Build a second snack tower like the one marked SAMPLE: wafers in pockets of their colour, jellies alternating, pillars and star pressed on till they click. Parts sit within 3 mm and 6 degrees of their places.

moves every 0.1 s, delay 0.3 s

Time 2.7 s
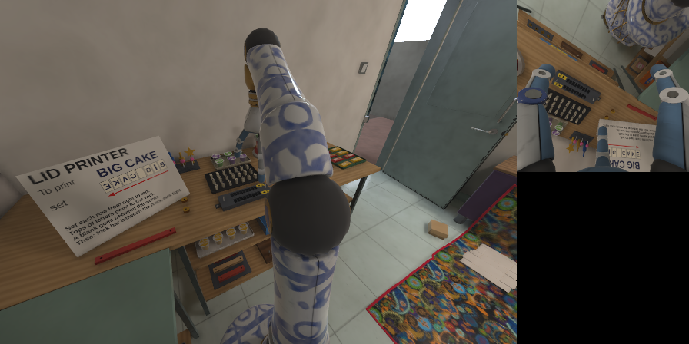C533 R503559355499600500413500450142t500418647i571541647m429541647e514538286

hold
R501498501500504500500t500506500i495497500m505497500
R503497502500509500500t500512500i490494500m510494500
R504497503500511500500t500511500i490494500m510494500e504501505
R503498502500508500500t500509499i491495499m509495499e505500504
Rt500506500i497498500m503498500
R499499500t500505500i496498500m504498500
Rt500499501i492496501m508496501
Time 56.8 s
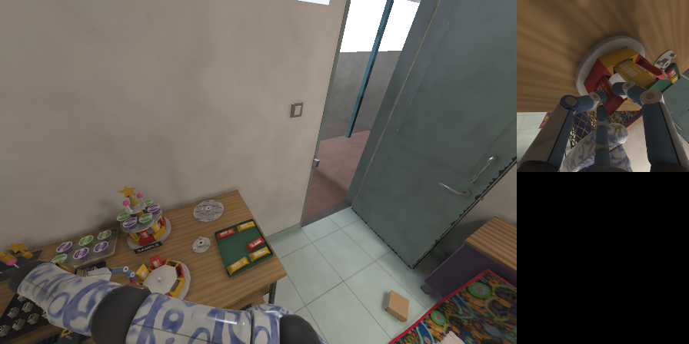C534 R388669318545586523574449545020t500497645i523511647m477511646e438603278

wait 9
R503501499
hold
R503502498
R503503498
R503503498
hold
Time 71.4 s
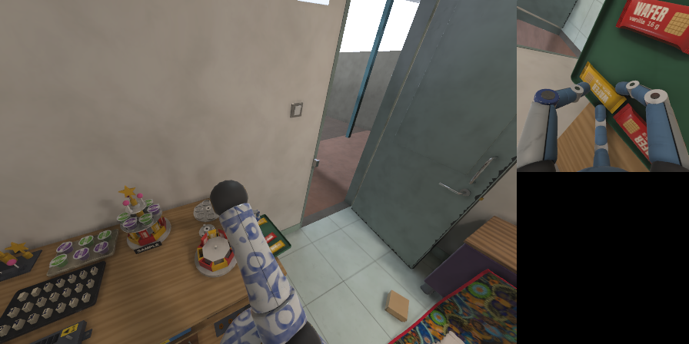C534 R496685406551579533433561458040t500470646i526515646m477509644e484576330

Rm490516504
R500503499499500499500m490517504
R501493500499503499500m490518503
R503481500499506499500m490519503
R503482500500505499500
R502492499m502496499
Rm507489498
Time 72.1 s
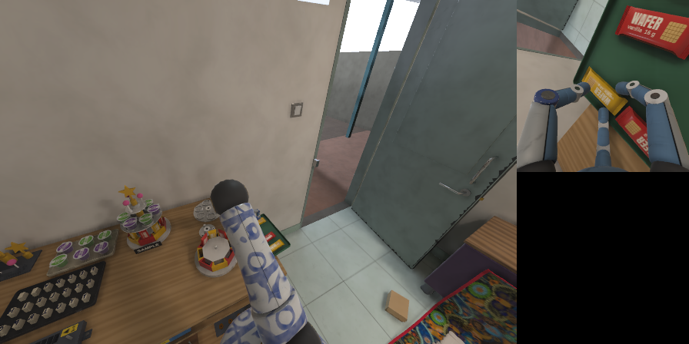C534 R497682405552579532432561460049t500470646i526515646m470522648e484575329

Rm507488498
hold
hold
hold
Rm501499500
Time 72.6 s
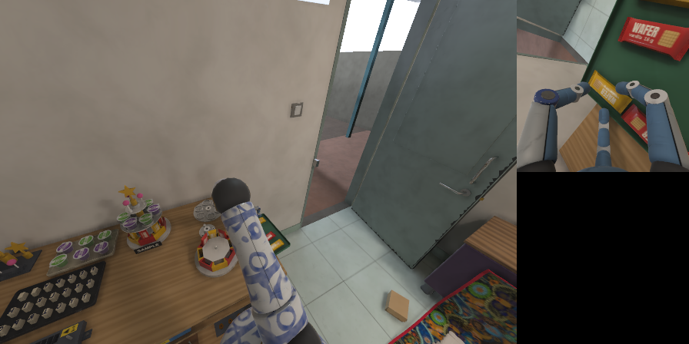C534 R497679406554579530431562462046t500470646i526515646m472518647e485573329

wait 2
R497508499503495495500
R494515498506490490500
R494517497505492492500
R498514498t500502500i498499500m502498500
R502508499t500504500i496498500m504498500
R502505499t500504500m504501501
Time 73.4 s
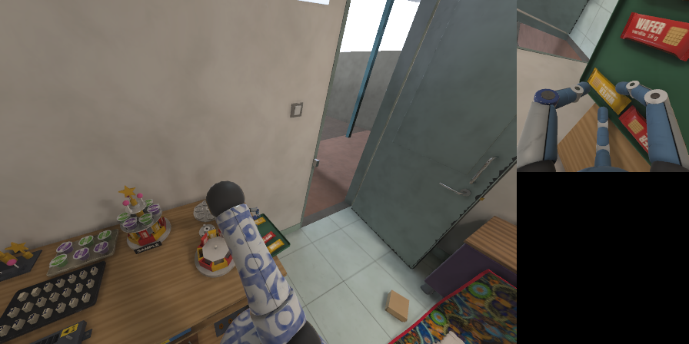C534 R496682406557573537439568460044t500470646i526515646m474515647e480576327

Rt500504500i496497500m503502501
Rt500504500i501500500m499505501
Rt500504500i501501500
Rt500504501
Rt500504500m499505501
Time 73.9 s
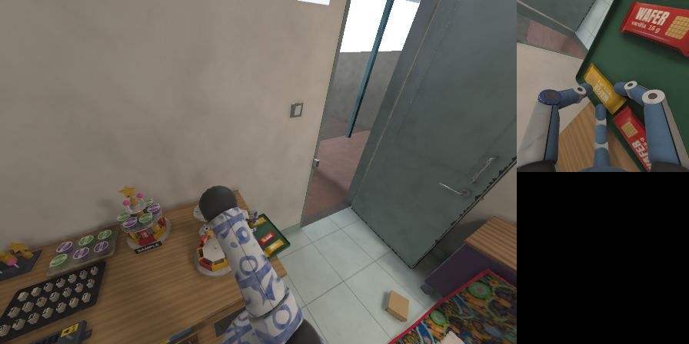C534 R495685406557571540441570460035t500474646i524513647m478508646e477578327

Rt500505500
Rt500506500
Rt500505500
Rt500505500
Rt500505500
